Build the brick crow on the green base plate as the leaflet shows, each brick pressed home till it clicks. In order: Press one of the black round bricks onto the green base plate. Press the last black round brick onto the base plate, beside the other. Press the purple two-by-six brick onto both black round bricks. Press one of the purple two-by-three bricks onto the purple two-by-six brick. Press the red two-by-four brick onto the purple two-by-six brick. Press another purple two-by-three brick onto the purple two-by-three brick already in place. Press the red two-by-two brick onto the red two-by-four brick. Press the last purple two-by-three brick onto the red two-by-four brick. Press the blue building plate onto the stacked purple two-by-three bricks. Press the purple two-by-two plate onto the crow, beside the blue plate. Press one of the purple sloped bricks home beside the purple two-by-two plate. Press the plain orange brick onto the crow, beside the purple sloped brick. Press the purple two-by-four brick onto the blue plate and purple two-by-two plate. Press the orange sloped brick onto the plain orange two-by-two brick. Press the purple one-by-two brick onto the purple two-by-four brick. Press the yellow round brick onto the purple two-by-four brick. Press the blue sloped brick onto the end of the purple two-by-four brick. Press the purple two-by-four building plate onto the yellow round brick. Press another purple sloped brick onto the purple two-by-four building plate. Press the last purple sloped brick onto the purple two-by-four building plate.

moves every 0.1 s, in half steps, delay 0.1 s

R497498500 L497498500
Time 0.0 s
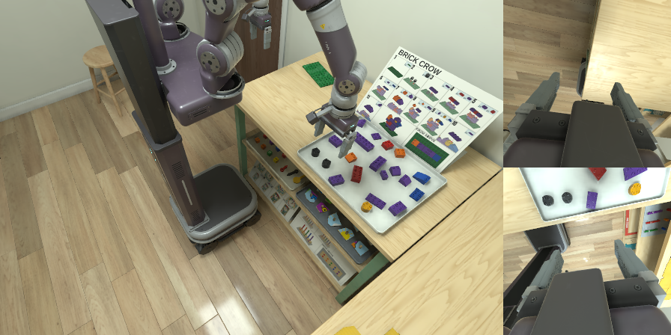C553 R557659390501600499556499417094e517549411 L508672558500600500556500417094e474557539

B499499497
B498497489
R497498500 B496495479
B494492468
B492489458
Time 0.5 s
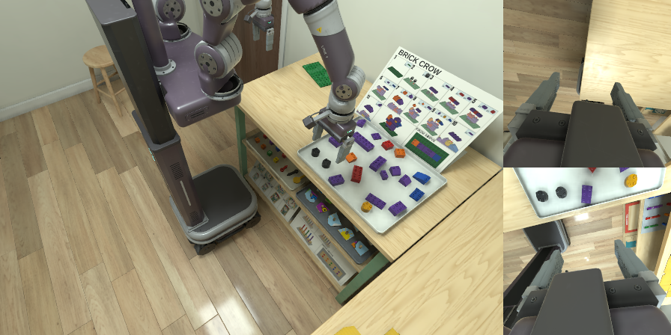C553 R554659384500600499552499415094e515549407 L512672553500600500552500415094e476557536

B491487448
L499498498 B489485440
B487483433
B486482428
B485481423
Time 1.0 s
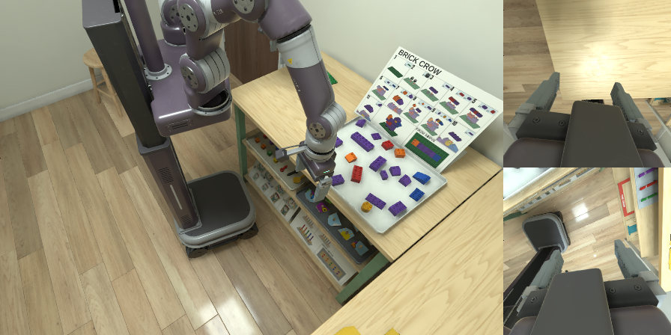C553 R534659351500600499533499406094e502549384 L529672526500600500533500406094e489557518

B484480420
B484479418
B485480419
B485480420
B485481423
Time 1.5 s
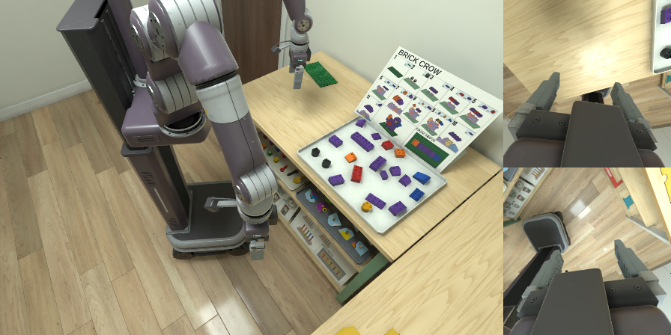C553 R496659314500600499504499400094e475549356 L542672483500600500504500400094e502557488

B486482428
B487484435
B489485442
B491487450
B493490459
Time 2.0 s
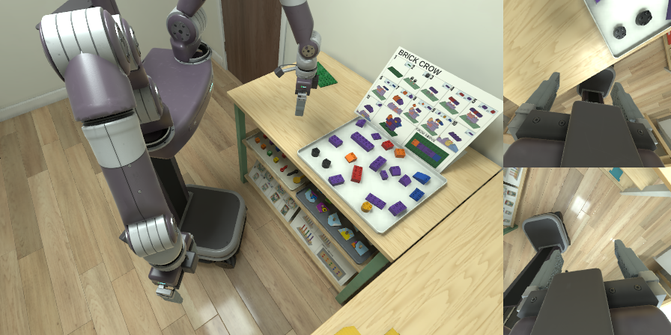C553 R460659295500600499482499402094e446549338 L543672449500600500481500402094e505557460

B494492470
B496495480
B499498491
B502501493
B506504485
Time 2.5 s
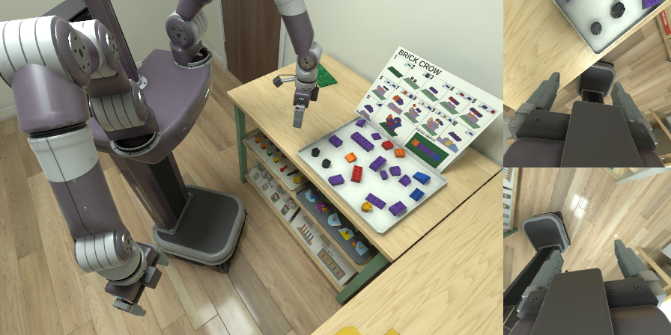C553 R443659289500600499472499404094e433549334 L541671434500600500472500404094e504557448

B511507472
B516510459
B521512449
B525514439
B528515432
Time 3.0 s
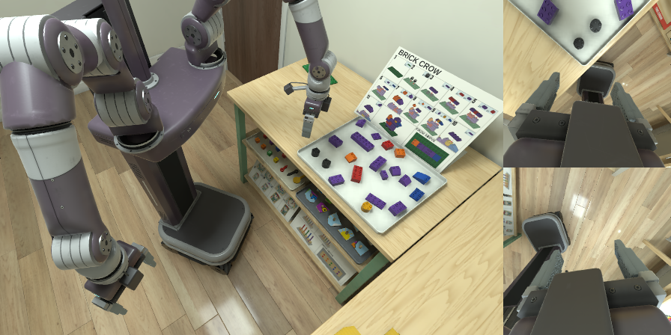C553 R434659290500600499461499408094e430549335 L548671423500600500461500408094e514557440

B530517426
B531517422
B532517421
B532517422
B530517425
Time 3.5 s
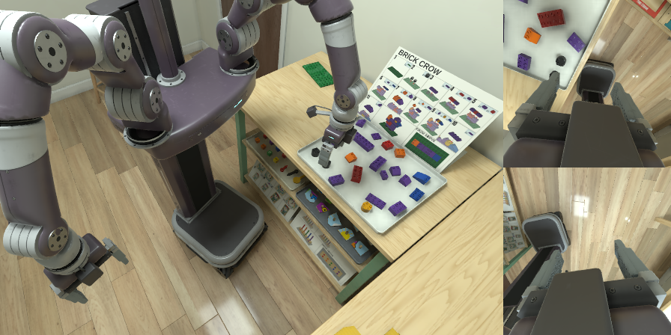C553 R413659295500600499436499424094e423549338 L561672388500600500435500424094e532557418

B528516430
B525514437
B521512446
B517510457
B513508469
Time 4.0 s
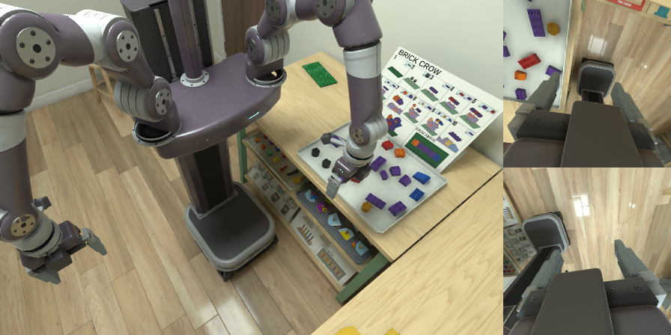C553 R398659303499600500420499441094e417549344 L564672359500600500419500441094e542557394

B508505481
hold
hold
hold
hold
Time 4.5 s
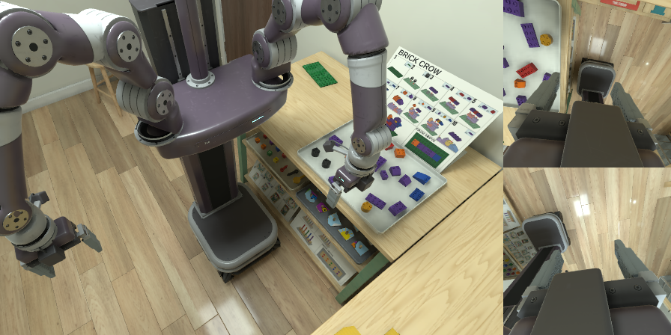C553 R395659305499600500417499444094e416549345 L563672354500600500417500445094e544557388

hold
L504506523500498500460
L503514550500496500460
L504520575500494500460
L506526590500492500488
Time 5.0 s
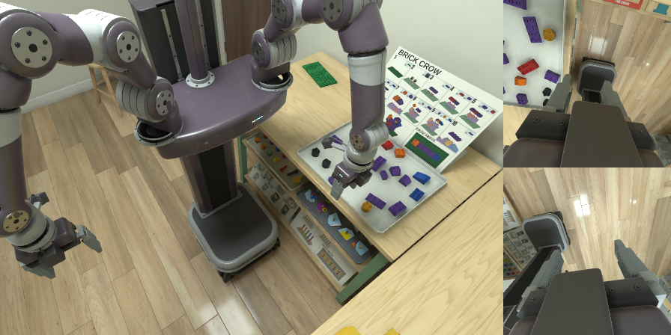C553 R395659304499600500417499444094e416549345 L564673358500600500417500443056e545556389

L510530600500490500500
L509536606500490500500
L509540608500490500500
L509544608500490500500
L508546607502490499500
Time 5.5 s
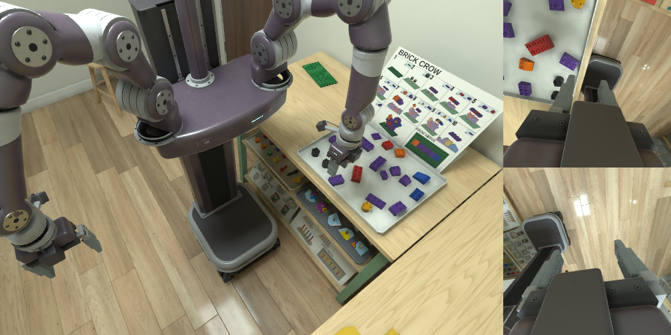C553 R395659305499600500417499444094e416549345 L566683386500600499423499436044e553558398

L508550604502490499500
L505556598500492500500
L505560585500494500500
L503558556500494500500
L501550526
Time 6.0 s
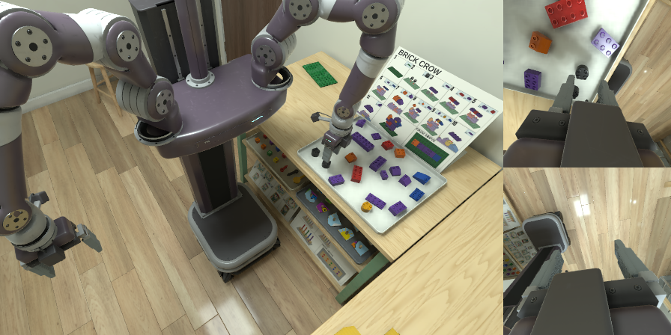C553 R395659305499600500417499444094e416549345 L568698411499600499428499431044e569570410

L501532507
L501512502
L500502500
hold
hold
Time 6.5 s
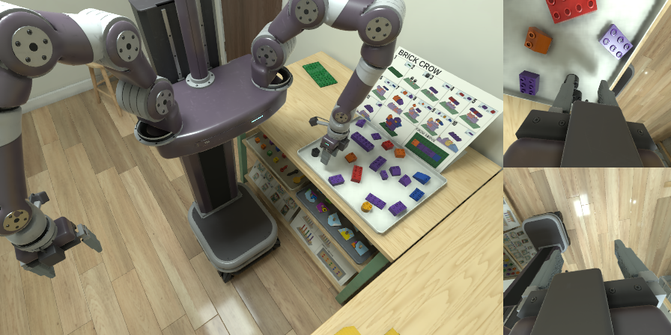C553 R395659305499600500417499444094e416549345 L569704412500600500429499430044e573577411

hold
L502498514
L504496529502502499500
L505498543
L505500549500502500500
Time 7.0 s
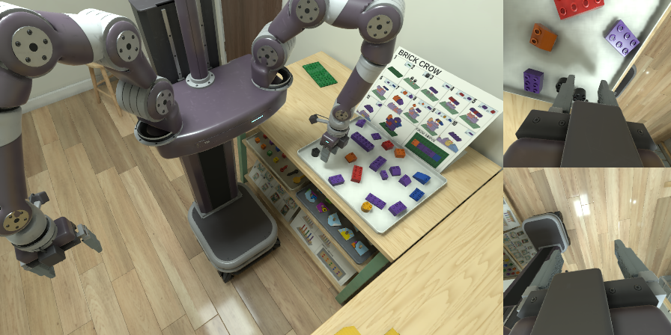C553 R395659305499600500417499444094e416549345 L569704416500600500428500430044e573577414

L505502543500502500500
L505502533
L503500521
hold
hold
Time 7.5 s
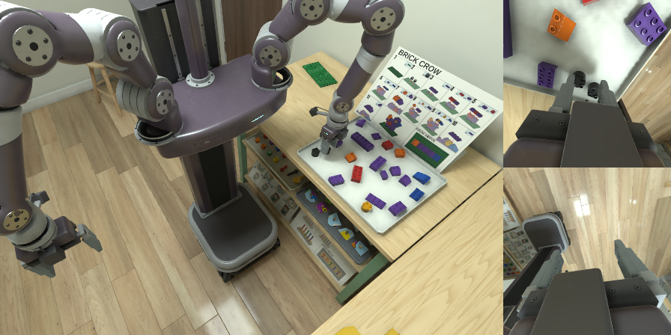C553 R395659305499600500417499444094e416549345 L570704425500600500427500431044e576577424

hold
L494500502500482500500
L490500503500462500500
L485502505500448500500
L483502504500440500500
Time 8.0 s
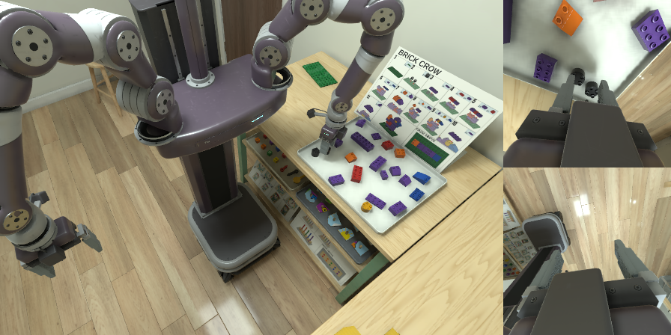C553 R395659305499600500417499444094e416549345 L569704425500600500441500419044e576578424

L481500506500436500500
L481500506500436500500
L481502506500436500500
L481502506500436500500
L481500506500436500500
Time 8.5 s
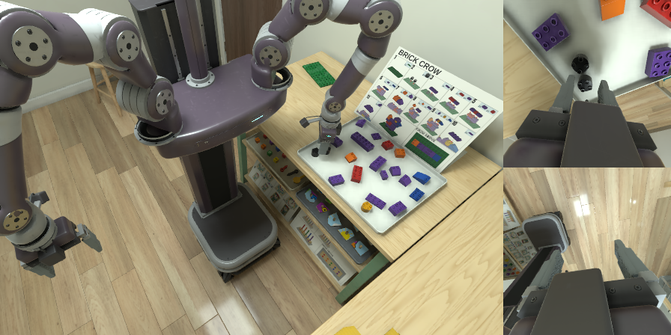C553 R395659305499600500417499444094e416549345 L564705426500600500495500400044e576579424

L483500504500440500500
L485500505500448500500
L490502503500460500500
L494512502500478500500
L497522503
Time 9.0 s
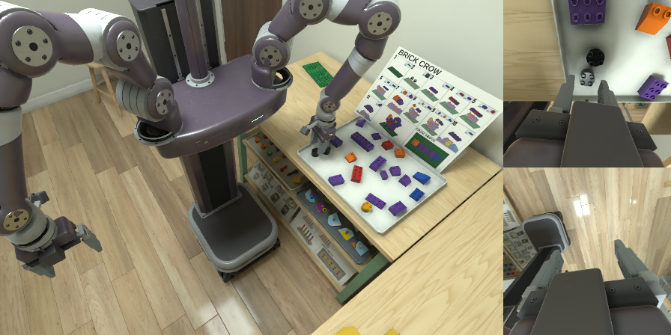C553 R395659305499600500417499444094e416549345 L561705427500600500541500409044e575580424

L498524501
L498524501499500498500
L500520500
L500514500
L498508501
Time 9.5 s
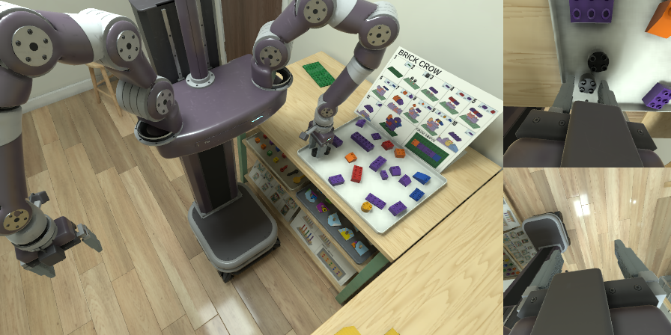C553 R395659305499600500417499444094e416549345 L560712427500600500542500409044e577587424

hold
hold
L501498502
L501498502500500500460
L500498500500500500460
L500500500500500500461
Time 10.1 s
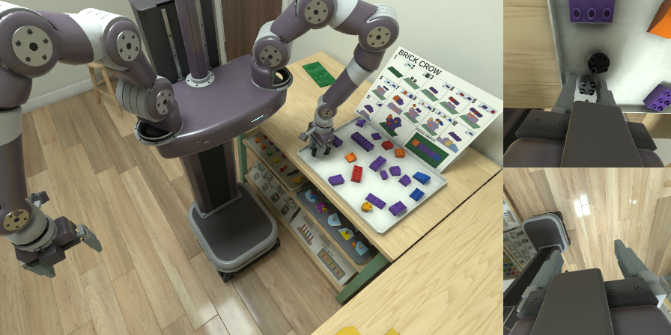C553 R395659305499600500417499444094e416549345 L560712427500600500542500409039e577588424

hold
hold
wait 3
L500476503
L501454510500498500500
L506452537500488500500
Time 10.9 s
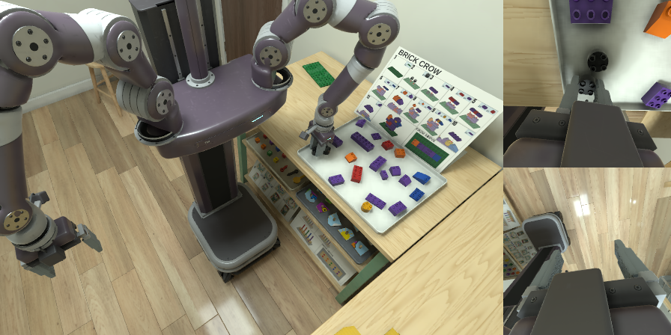C553 R395659305499600500417499444094e416549345 L561709428501600500542500409030e577586424

L511462567500476503500
L517476593501468502500
L519486605501464502500
L520492609503462500500
L519494611503462500500
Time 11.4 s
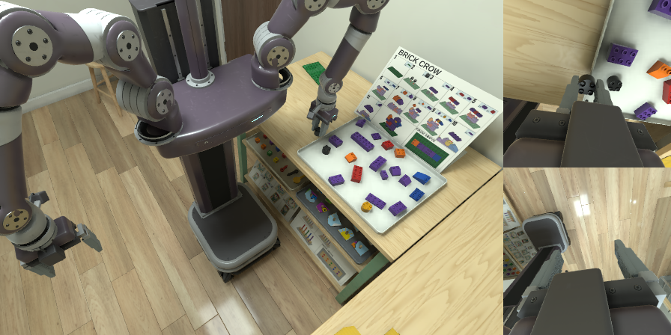C553 R395659305499600500417499444094e416549345 L565702448500600499563499422030e575576448

L519494611503464500500
L520494609503464500500
L522494611501462502500
Re501500502 L522494611501462502500e479496574
Re503500503 L522496611503462500500e485500571
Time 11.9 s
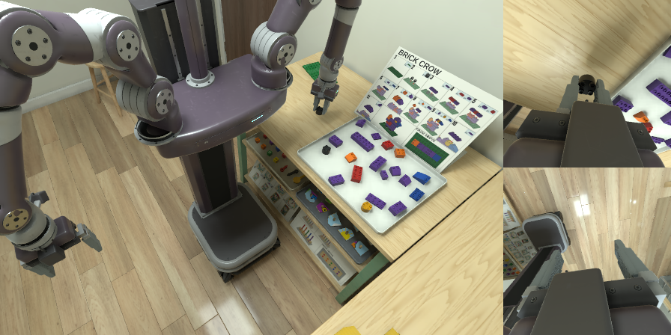C553 R395659305499600500417499444094e416549345 L570700477500600499585500448030e567574473

L523498609502462499500
L520502609500462500500
L519502611501462502500
L519504611503462500500
L519504611503462500500
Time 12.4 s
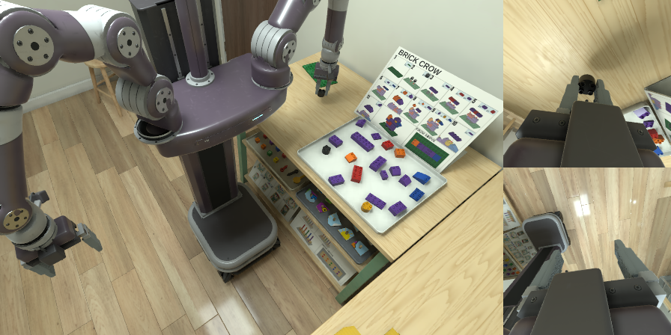C553 R395659305499600500417499444094e416550345 L576700506500600499598500480030e562576489

L519504611503462500500
L520504612503462500500
L520506612502462499500
L520506609502464499500
L518506606503464500500
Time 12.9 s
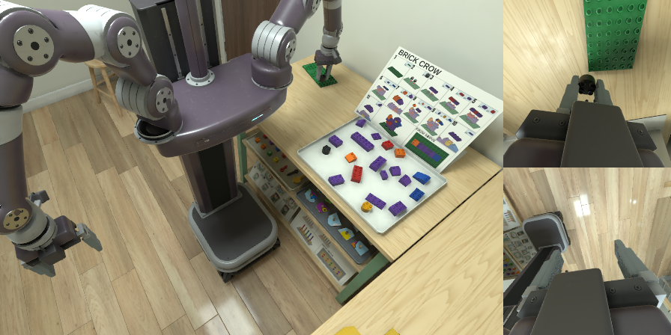C553 R395659305499600499417499444094e416550345 L581702535500600499599500514030e558588500

L518510601503466500500
L513518573503474500500
L508524546503484500500
L503518521502492499500
L501508507
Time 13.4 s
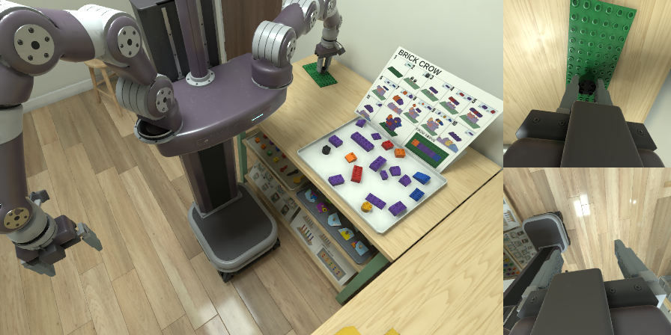C553 R395659305499600499417499444094e416550345 L585706554499600499593501536030e556608506

L500502500
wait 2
L500498497
hold
L500504500
L500512503
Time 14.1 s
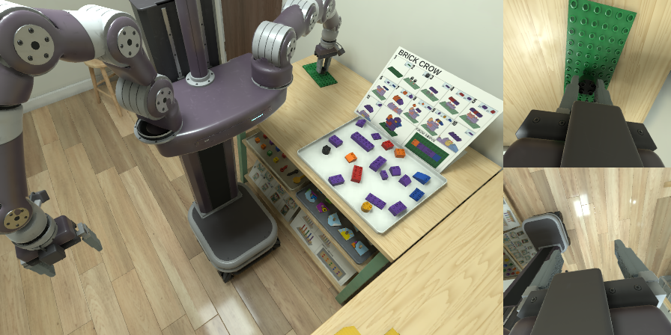C553 R395659305499600499417499444094e416550345 L585707555500600500593500536030e555611506

L500516503
L500514503
L501512502
L500508500
hold
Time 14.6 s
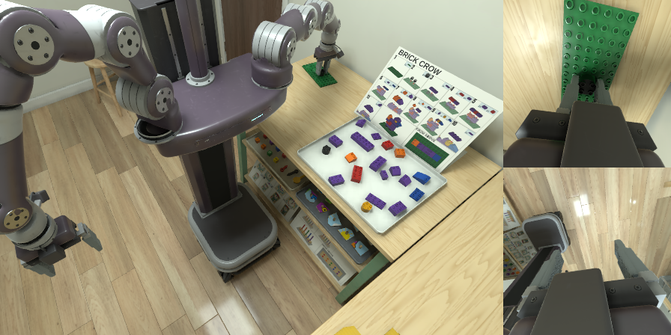C553 R395659305499600499417499444094e416550345 L585711556500600499593500536030e555617506

L499504498
hold
hold
L500498497
L500494497
L500492500
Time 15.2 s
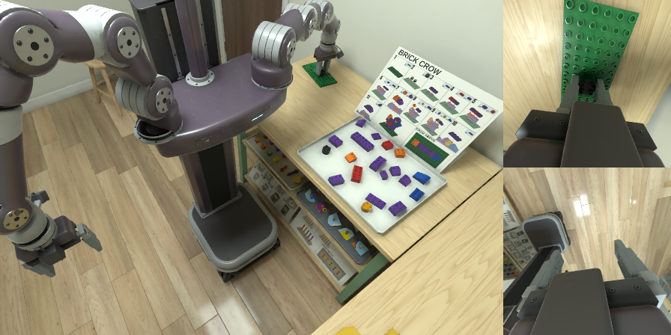C553 R395659305499600499417499444094e416550345 L585711556500600500593500536030e555617506

L498494501
L497504500
L499510498
L502514499
Re499500498 L502518499e500516500
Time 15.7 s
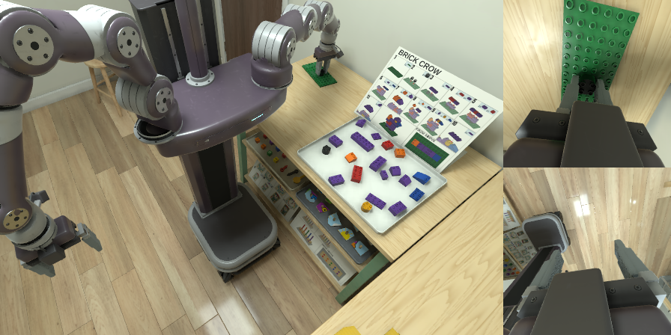C553 R395659305499600499417499444094e416550345 L585711556500600499593500536030e555618506

L502518499
L500514497
hold
hold
L500506497
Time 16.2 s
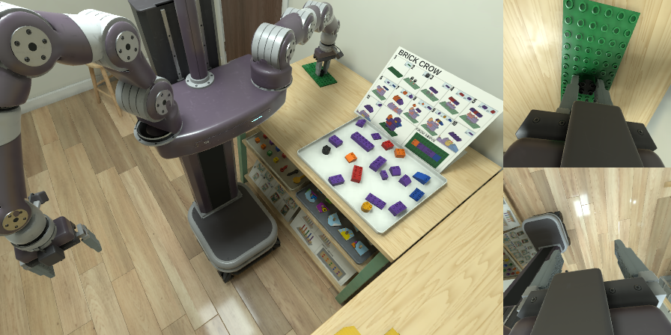C553 R395659305499600500417499444094e416549345 L585712556500600500593500536030e555619506

L500500497
L498498491500492500500
L494498484500484500500
L492498475500478500500
L491498471498474501500
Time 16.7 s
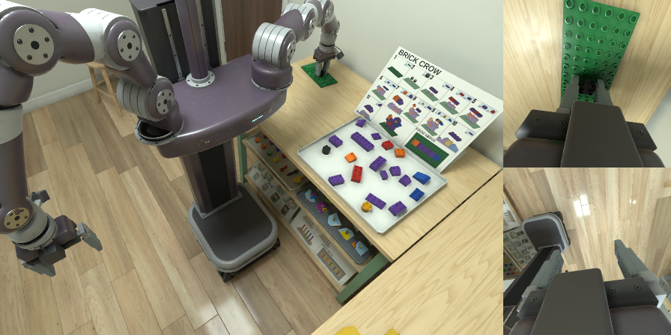C553 R395659305499600499417499444094e416549345 L584712554500600500590500543030e555614506

L489498472498472501500
L492498475498474501500
L493498480500480500500
L494498484500486500500
L497498490500492500500
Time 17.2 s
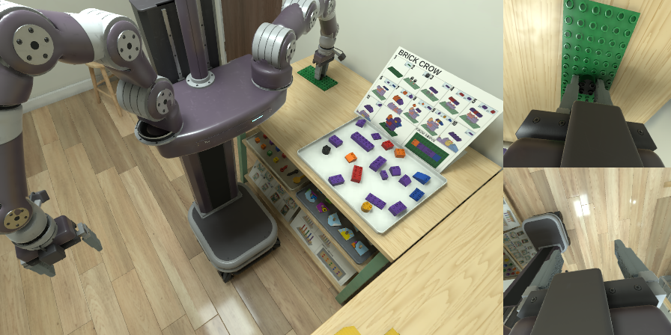C553 R395659305499600499417499444094e416549345 L582712549500600500579500561030e556607506

hold
hold
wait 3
L499496498
hold
hold
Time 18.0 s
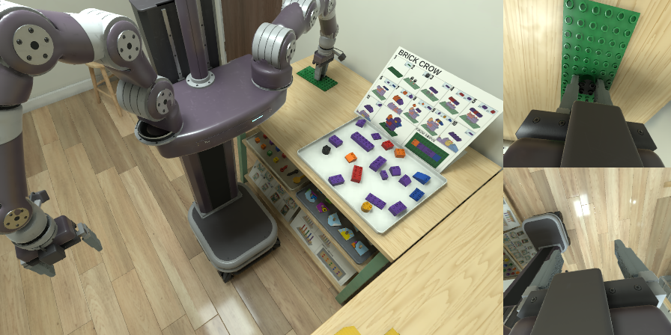C553 R395659305499600499417499444094e416549345 L582711548500600500577500564030e556606506

hold
L502498499500500500512
hold
hold
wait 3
L499478493
